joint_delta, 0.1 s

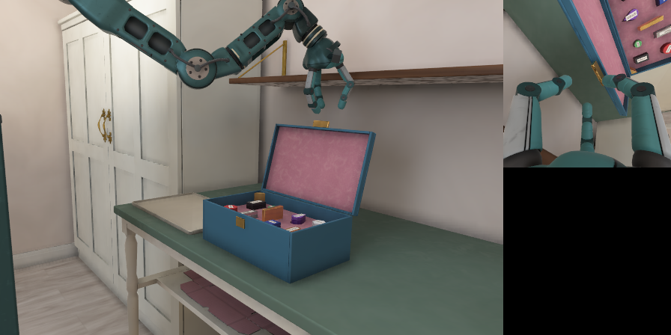R joints 25 50 80 -14 -85 -151, 628 -264 345, 21 2 -98, -58 81 -10, 55, tips 0 -36 152, 31 18 152, -31 18 152. Torso joints 719. Base. Camera -91 -983 349, 56 81 -17, 83 -56 2

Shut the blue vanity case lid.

R502478506501516502501t500500500i500500500m500501500 B500500500
